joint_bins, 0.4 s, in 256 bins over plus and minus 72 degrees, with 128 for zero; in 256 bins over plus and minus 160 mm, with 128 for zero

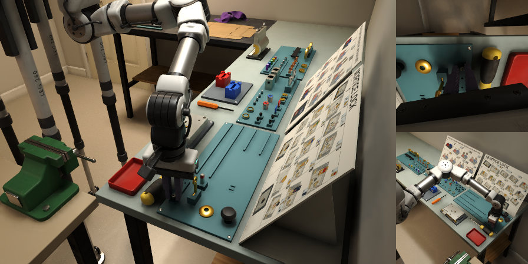R joints -9 102 109 91 78 71 1, 700 -304 24, 0 0 -100, -98 -20 0, 13. Torso joints 625. Camera 967 -723 529, -36 75 -56, 91 42 -2

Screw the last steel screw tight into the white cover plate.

128 129 128 128 127 128 128 0 128
